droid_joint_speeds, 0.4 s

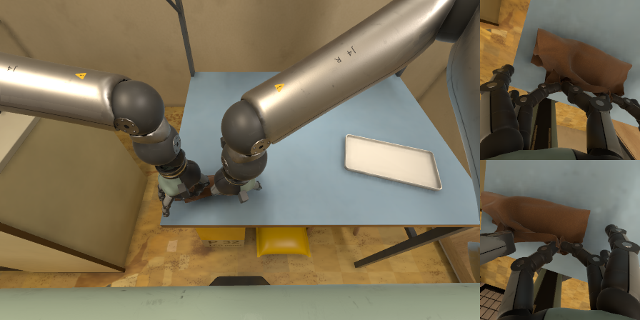R joints 112 8 -114 127 -59 -12 -85, 397 25 55, 25 15 -96, 37 -93 -4, 1, tips 0 -11 144, 23 77 145, 0 8 145, -23 77 146. L joints 105 36 -109 135 -71 -4 -60, 383 123 54, 8 -7 -99, 38 -92 9, 0, tips 0 10 143, 23 -78 145, 0 -5 142, -23 -78 145. Torso joints 679. Base. Camera 127 1 575, 57 -1 -82, -1 -100 0

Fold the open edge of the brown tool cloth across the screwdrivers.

[-0.06, -0.08, -0.04, 0.02, -0.02, -0.10, 0.08, 1.00, 0.000, 0.000, 0.000, 0.000, 0.000, 0.000, 0.000, 0.000, 0.000, 0.000, 0.000, 0.000, -0.05, -0.08, -0.04, 0.05, -0.03, -0.11, 0.08, 1.00, 0.000, 0.000, 0.000, 0.000, 0.000, 0.000, 0.000, 0.000, 0.000, 0.000, 0.000, 0.000, 0.000, 0.000, 0.000, 0.000]
